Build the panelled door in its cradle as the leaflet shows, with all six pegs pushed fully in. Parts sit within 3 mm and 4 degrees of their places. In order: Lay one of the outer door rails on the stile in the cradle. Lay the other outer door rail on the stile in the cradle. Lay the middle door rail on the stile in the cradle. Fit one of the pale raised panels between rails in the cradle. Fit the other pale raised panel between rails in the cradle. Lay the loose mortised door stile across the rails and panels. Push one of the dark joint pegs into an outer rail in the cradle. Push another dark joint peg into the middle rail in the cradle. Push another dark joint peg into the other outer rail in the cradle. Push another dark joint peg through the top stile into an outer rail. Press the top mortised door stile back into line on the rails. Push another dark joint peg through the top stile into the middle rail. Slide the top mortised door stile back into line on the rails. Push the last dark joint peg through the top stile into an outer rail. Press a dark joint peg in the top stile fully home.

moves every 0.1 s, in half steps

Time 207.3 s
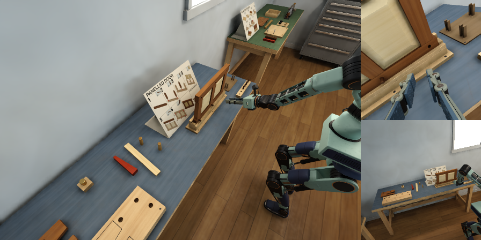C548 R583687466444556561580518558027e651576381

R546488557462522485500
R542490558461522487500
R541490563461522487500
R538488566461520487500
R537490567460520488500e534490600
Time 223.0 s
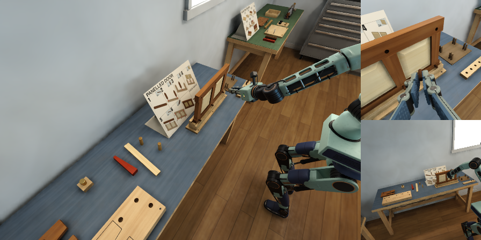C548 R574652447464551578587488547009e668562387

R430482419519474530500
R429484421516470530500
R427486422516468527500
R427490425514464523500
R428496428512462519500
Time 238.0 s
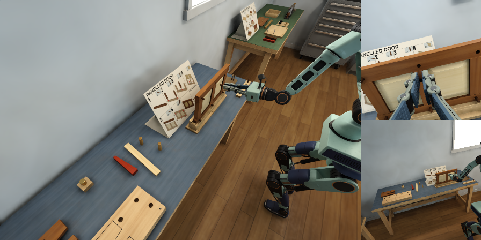C548 R566648449420522555556498583009e673562419

R483494507
R492498503
hold
hold
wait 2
R496504504
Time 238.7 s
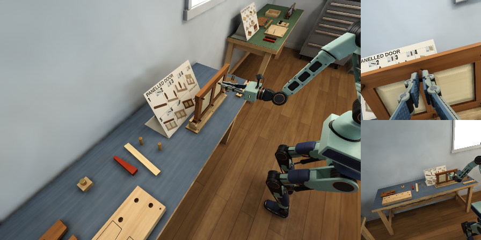C548 R563647450419518556557500582009e671563420

R491508510499498499500
R488508513
R487504512497500500500
R485502511
R484500512499500499500
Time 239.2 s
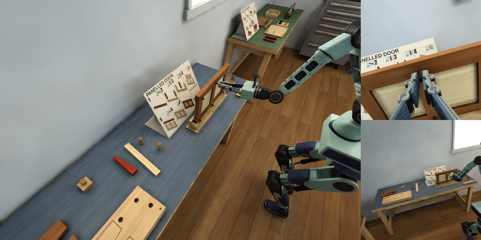C548 R560648453419519555556501583009e670565422

R482498514
R481500512499500499500
R481500512497500497500
R482500514498500496500
R485498511
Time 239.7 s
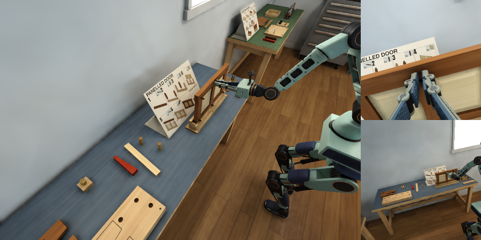C548 R554648456419521555556501583009e669566423

R489500509499500499500
R495500506
hold
hold
R497502503
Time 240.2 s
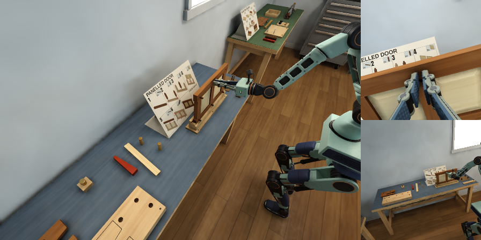C548 R553648457419522554556501583009e669566424

R499502501500500500513
hold
hold
hold
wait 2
R500502500500502500503
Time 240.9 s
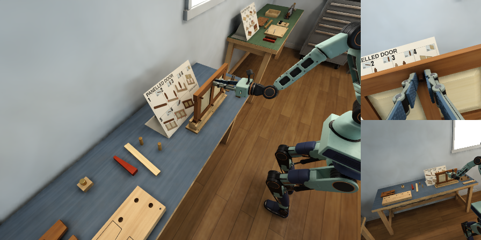C548 R553648457419522554556501583021e669566424

R504502498501502501506
R508502494503500503500
R515502489503498505500
R520502486503500505500
R525502484502500504500
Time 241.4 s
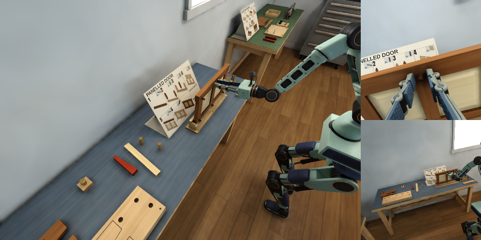C548 R556648456419519555556501583028e668566424

R530504481
R540506485500500497500
R548512503495498488500
R554522526487496478500
R557532553484494470500
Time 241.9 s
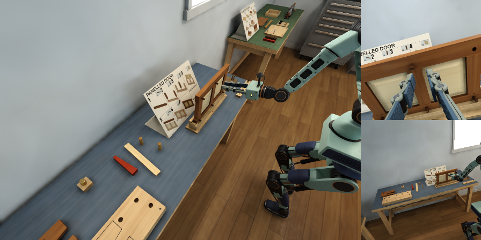C548 R568651455420527553555500583028e676561422

R560540571483492461500
R559540579485490457500
R559536581486486456500
R557536583486484456500
R558534586489484455500
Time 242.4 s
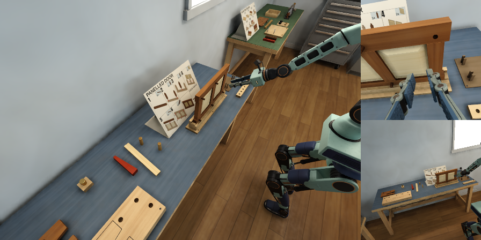C548 R584661477432562539544493590028e690556425

R556534584490482457500
R556534584492480458500
R558534586492480458500e484528548
R556534582493480459500e479534554
R563534585495480458500e474542557
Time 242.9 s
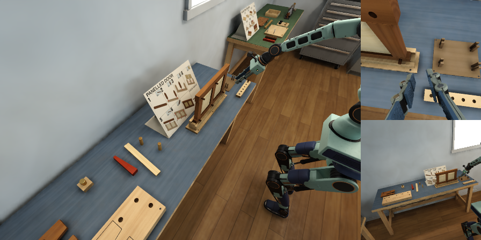C548 R600670500457587522522486597028e688562436

R563534580493478456500
R564534578493480459500
R566536580493480459500
R567536578492480461500
R567536575492480461500
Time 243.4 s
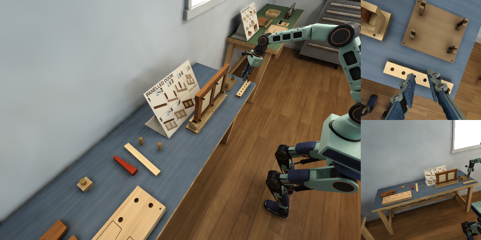C548 R618679522490599510496490599028e679579452

R567536572491482462500
R561532564492484466500
R550526549494488473500
R532516531496492483500
R514506515499496492500
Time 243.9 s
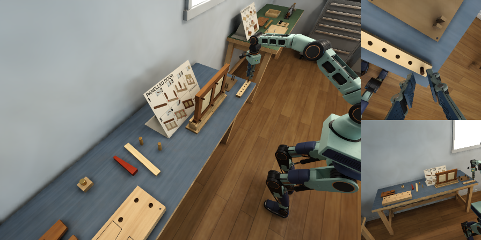C548 R632687537517599503481501598028e671602465

hold
hold
R500500500
hold
hold
R500510500500500500493
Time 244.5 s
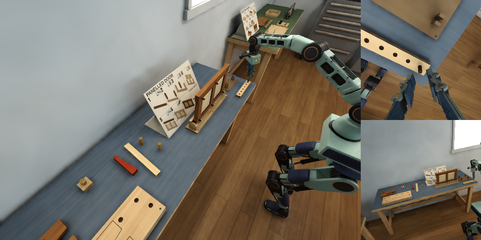C548 R633687538518598503481500598028e671603465

R500522500
R501532501
R501532501
R501526499
R500518500
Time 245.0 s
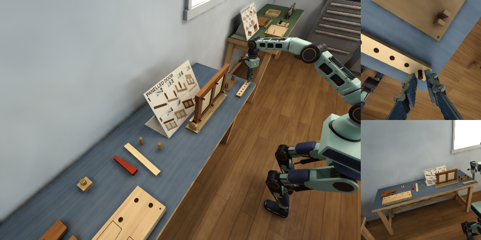C548 R633694538518598503481500598021e671605465

R500510500
hold
hold
R500498500500500500487
hold
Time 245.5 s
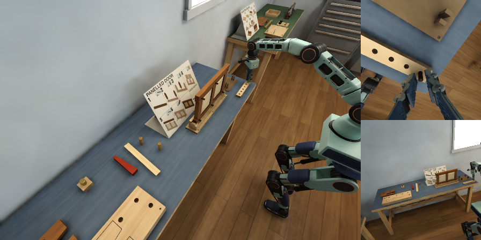C548 R633695538518598503481500598020e670606466

hold
hold
R500500500500500500497
hold
hold
hold
